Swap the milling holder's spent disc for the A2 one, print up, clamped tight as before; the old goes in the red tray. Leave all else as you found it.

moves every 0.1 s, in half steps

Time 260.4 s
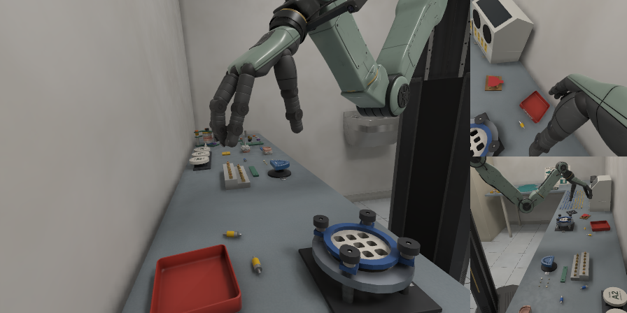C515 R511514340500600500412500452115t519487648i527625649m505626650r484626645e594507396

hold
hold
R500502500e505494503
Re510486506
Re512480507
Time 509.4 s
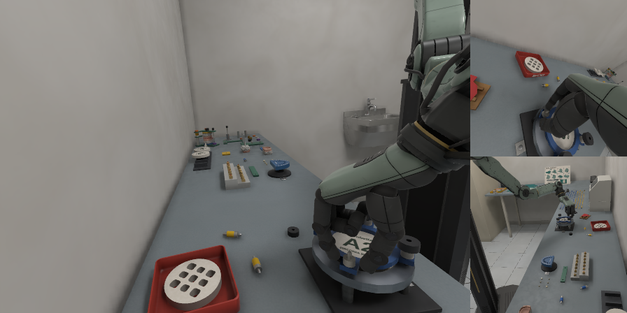C515 R536557316500600500423500564012t519534648i520579650m508552587r487548579e608492372

R500482500t500494501i499505500m499500503
R500474500m499501502
R500468500
R497470517500494500500
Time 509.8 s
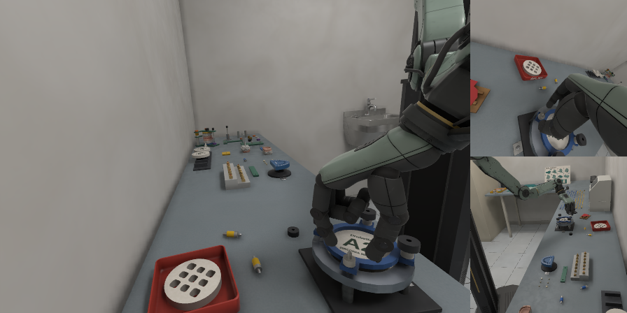C515 R536551317500600500423500564020t519529649i520583650m508552589r487548580e608492373

R491478545500486500500
R487486568500476500500
R484492581500466500500
R485498588500460500500
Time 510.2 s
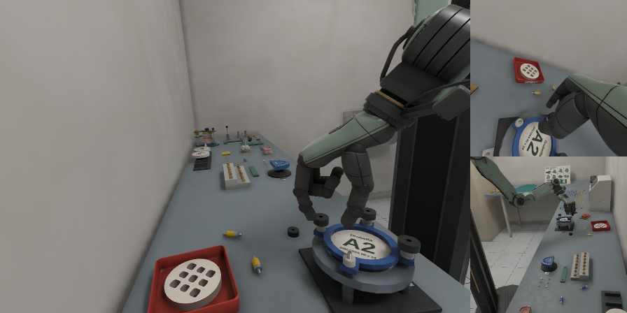C515 R533548332500600499411500546020t519529649i520583650m508552589r487548580e613502387

R484502594500454500500
R482506598500448500500
R482518598502446501500
R484534590501448503500
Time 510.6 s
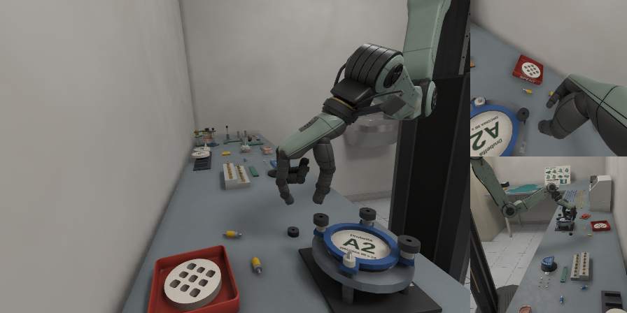C515 R529551353500600500400500508020t519529649i520583650m508552589r487548580e622511408

R487560568499452502500
R491576548500458500500
R495578525500468500500
R498564508499480502500
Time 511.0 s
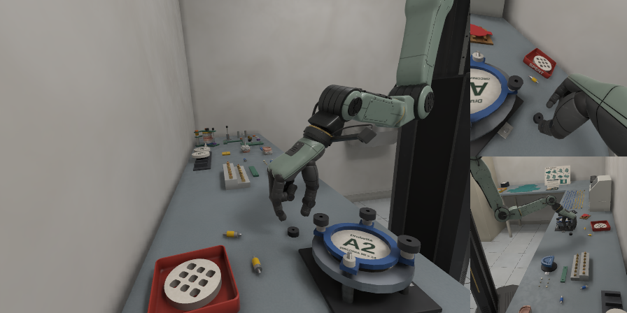C515 R527566362500600500402500479020t519529649i520583650m508552589r487548580e628514418

R501540503500490500500
R502518501500498500500
hold
hold
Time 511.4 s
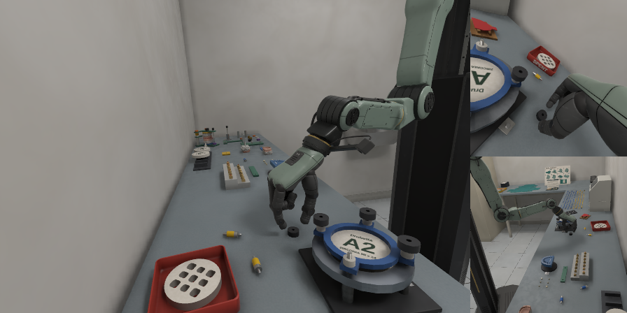C515 R527570363500600500403500477020t519529649i520583650m508552589r487548580e629514419

hold
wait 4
R498508499
R497516501
R497520501
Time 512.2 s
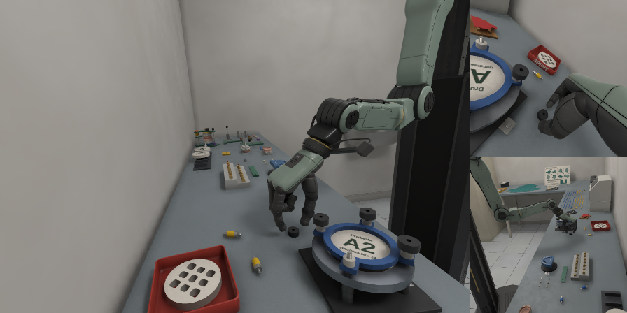C515 R527572363500600500403500477020t519529649i520583650m508552589r487548580e629514419

R498520499
R500514500
hold
hold
